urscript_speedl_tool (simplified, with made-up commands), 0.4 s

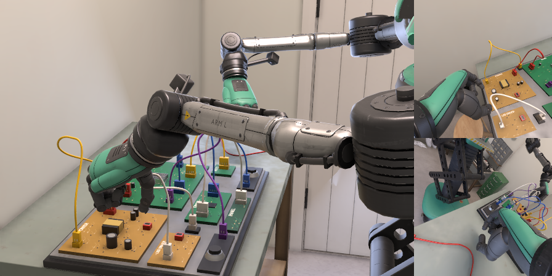R 92 454 1341, 0 100 -4, 19 -4 -98, 4, tips 17 33 107, 18 60 108, 6 44 74, -10 40 66, -21 39 60. L -124 393 841, 6 93 36, 98 1 -18, 26, tips 15 -18 124, 15 -76 125, 6 -43 74, -10 -40 66, -21 -39 59. Base. Camera 514, 0 32 95, 100 0 0

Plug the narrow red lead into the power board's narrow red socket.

right: speedl(in_tool([0.026, -0.067, 0.052, 0.07, 0.02, -0.04]), a=5)
right: rq_move(245)
right: set_thumb([0.000, 0.000, 0.000])
right: set_index([0.000, 0.000, 0.000])
right: set_middle([0.000, 0.000, 0.000])
right: set_ring([0.000, 0.000, 0.000])
right: set_little([0.000, 0.000, 0.000])
left: speedl(in_tool([0.011, -0.008, 0.001, 0.00, 0.00, 0.00]), a=5)
left: rq_move(185)
left: set_thumb([0.000, 0.000, 0.000])
left: set_index([0.000, 0.000, 0.000])
left: set_middle([0.000, 0.000, 0.000])
left: set_ring([0.000, 0.000, 0.000])
left: set_little([0.000, 0.000, 0.000])
set_base([0.000, 0.000, 0.000])
